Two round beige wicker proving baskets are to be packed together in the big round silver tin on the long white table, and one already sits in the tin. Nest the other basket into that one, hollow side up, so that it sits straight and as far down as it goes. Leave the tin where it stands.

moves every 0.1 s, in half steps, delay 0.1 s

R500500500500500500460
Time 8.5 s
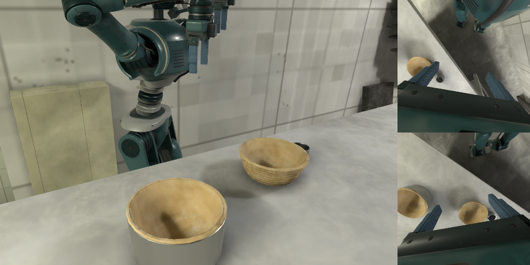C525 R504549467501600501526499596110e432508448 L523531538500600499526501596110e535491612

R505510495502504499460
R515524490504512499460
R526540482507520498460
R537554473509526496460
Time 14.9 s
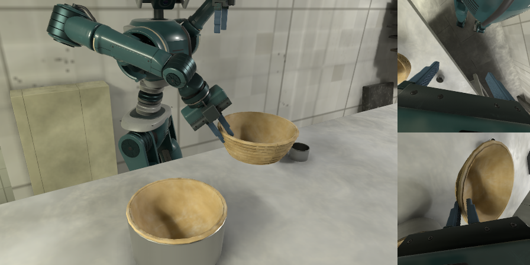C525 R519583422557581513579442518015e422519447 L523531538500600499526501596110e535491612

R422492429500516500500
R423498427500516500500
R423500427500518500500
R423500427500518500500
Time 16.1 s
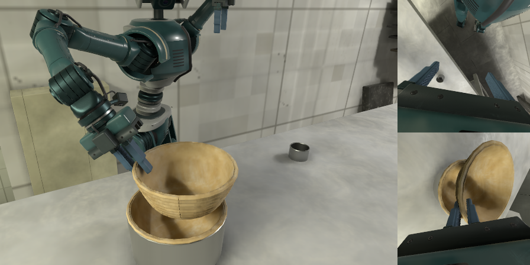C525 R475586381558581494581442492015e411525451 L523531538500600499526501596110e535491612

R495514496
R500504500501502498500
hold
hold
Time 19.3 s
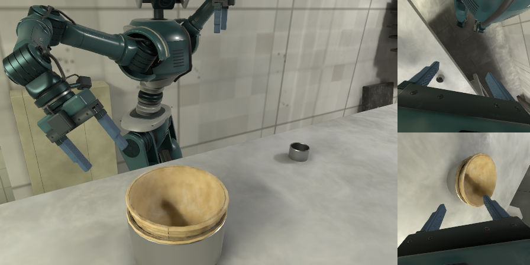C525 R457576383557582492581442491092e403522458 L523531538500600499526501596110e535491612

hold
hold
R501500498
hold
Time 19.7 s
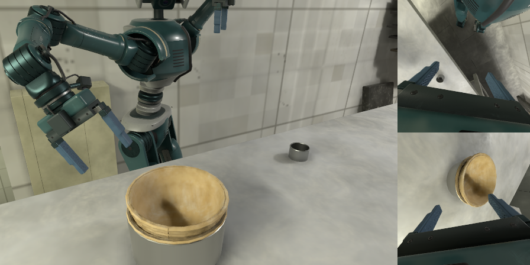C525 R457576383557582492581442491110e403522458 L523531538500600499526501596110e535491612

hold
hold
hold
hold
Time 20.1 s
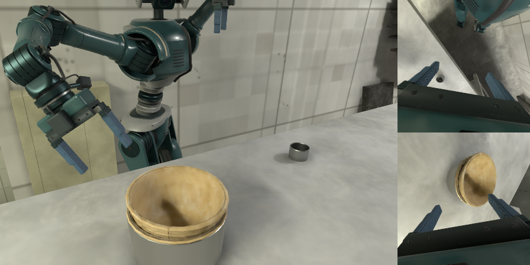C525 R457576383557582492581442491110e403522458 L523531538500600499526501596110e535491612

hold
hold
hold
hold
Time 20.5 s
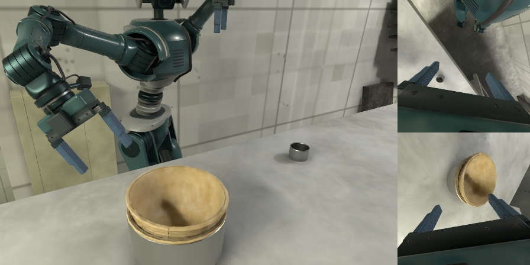C525 R457576383557582492581442491110e403522458 L523531538500600499526501596110e535491612

hold
hold
hold
hold
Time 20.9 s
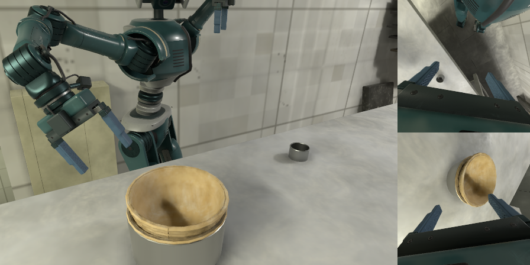C525 R457576383557582492581442491110e403522458 L523531538500600499526501596110e535491612

hold
hold
hold
hold
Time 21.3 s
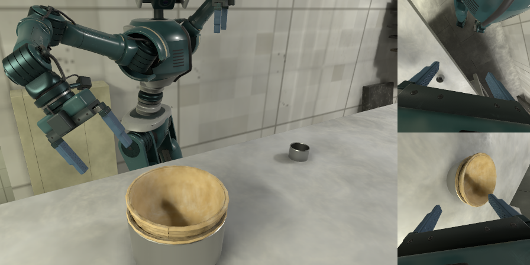C525 R457576383557582492581442491110e403522458 L523531538500600499526501596110e535491612

done
